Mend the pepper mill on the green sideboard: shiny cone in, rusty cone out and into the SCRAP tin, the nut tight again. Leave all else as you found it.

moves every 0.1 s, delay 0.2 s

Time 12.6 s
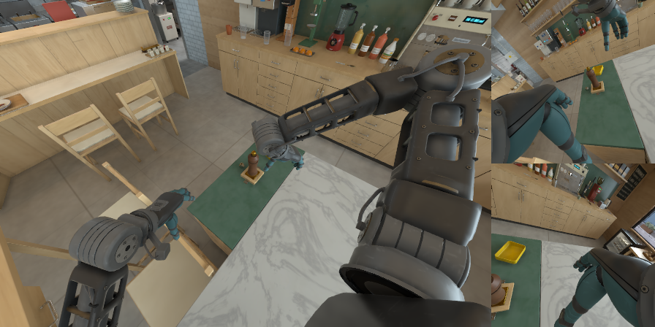C554 R535623337490599505595508531096t515488623i521606624m504606625r487607622e598540327 L456621289507600504482505402096t515512623i521394624m504394625r487393622e431621188 E448553

hold
B500500498
B501500493
B502500487
B503500479
B504500472
B505500465
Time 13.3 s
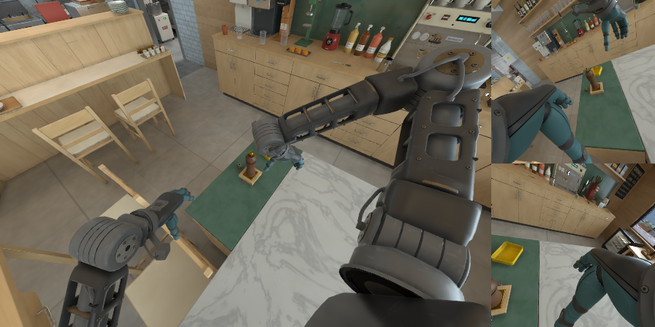C554 R535623337490599505595508531096t515488623i521606624m504606625r487607622e597540328 L456621289507600504482505402096t515512623i521394624m504394625r487393622e431621187 E448553

B506500459
B506501453
B507501447
B509501442
B510502437
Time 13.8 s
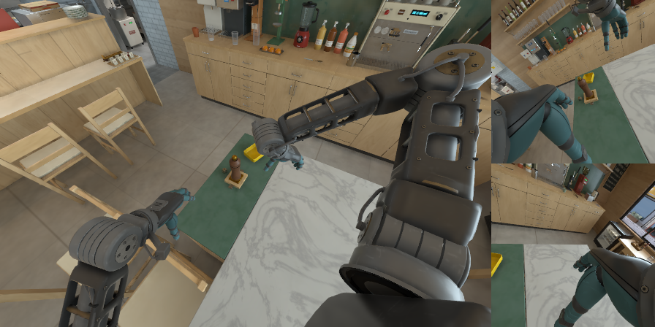C554 R535623337490599505595508531096t515488623i521606624m504606625r487607622e598540327 L456621289507600504482505402096t515512623i521394624m504394625r487393622e431621188 E448553

B511503432
B511503427
B512504424
B513505421
B513506418
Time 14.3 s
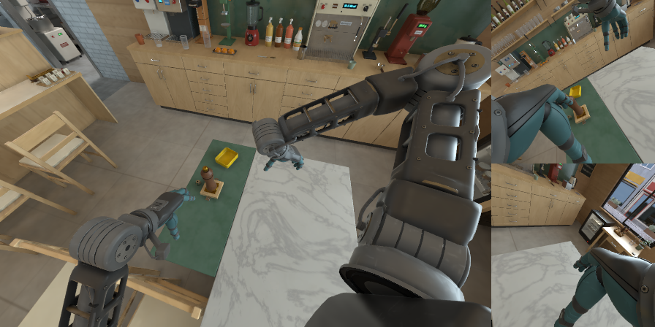C554 R535623337489599505595509531096t515488623i521606624m504606625r487607622e598540327 L456621289507600504482505402096t515512623i521394624m504394625r487393622e431621188 E448553

B513508416
B513509414
B513509413
B512509413
B511510413
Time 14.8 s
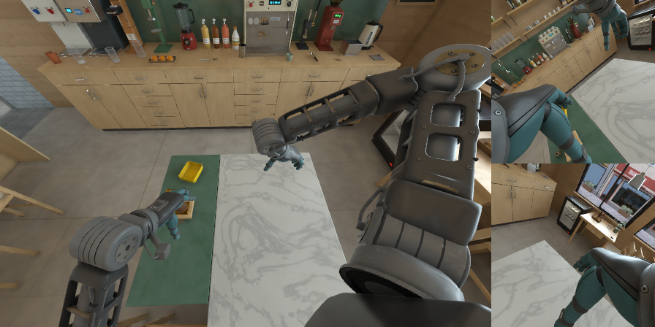C554 R535623337489599505595509531096t515488623i521606624m504606625r487607622e595540329 L456621288507600504482505402096t515512623i521394624m504394625r487393622e433621185 E448553

B510511413
B509512414
B508512417
B507512419
B506511422
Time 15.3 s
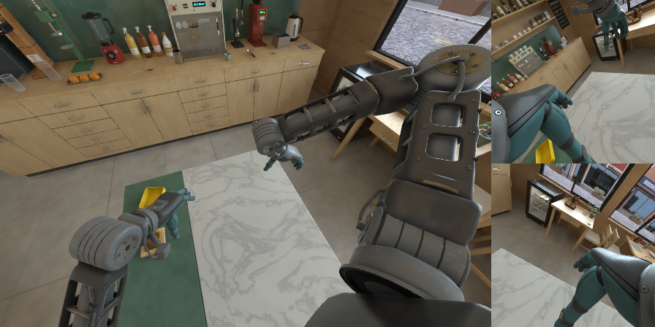C554 R535623337489599505595509531096t515488623i521606624m504606625r487607622e595540329 L456621289507600504482505402096t515512623i521394624m504394625r487393622e432621185 E448553

B506511426
B504510430
B503510434
B503509438
B502508444
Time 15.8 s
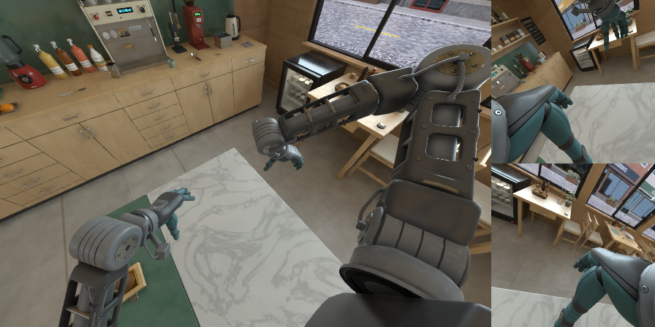C554 R535623337489599505595509531096t515488623i521606624m504606625r487607622e596540329 L456621289507600504482505402096t515512623i521394624m504394625r487393622e432621186 E448553

B501507450
B501506456
B501505462
B500504468
B500503475
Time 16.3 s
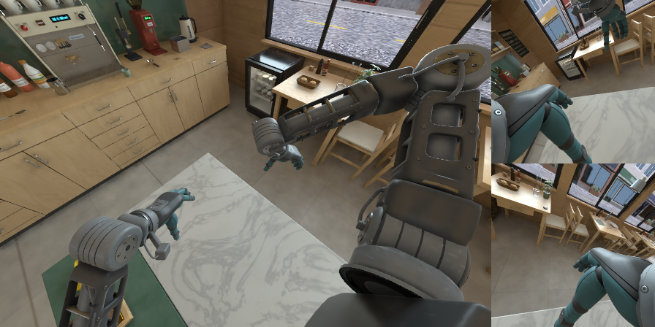C554 R535623337489599505595509531096t515488623i521606624m504606625r487607622e597540328 L456621289507600504482505402096t515512623i521394624m504394625r487393622e432621187 E448553

B500502482
B500501489
hold
hold
hold
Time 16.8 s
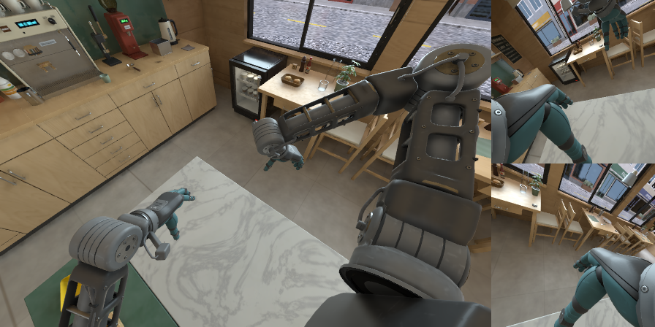C554 R535623337490599505595508531096t515488623i521606624m504606625r487607622e598540327 L457621289507600504482505402096t515512623i521394624m504394625r487393622e431621188 E448553

hold
hold
R500502500 L500502500
R500507500e500507500 L500507500e500507500
R500513500e500514500 L500513500e500514500
R500520500e500520500 L500520500e500520500
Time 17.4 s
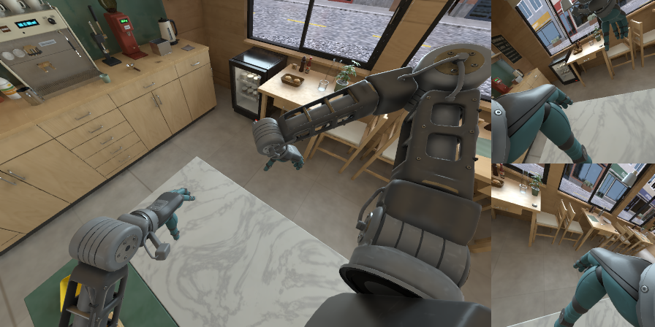C554 R535623337490599505595508531096t515488623i521606624m504606625r487607622e598540327 L456621289507600504482505402096t515512623i521394624m504394625r487393622e431621188 E448553

R500524500e499522501 L500524500e500522499
R500526500e499523501 L500527500e501524498
R500523499e499522500 L500523500e501522499
R500521500e500521500 L500521500e500521500
R500521500e500521500 L500520500e500521500
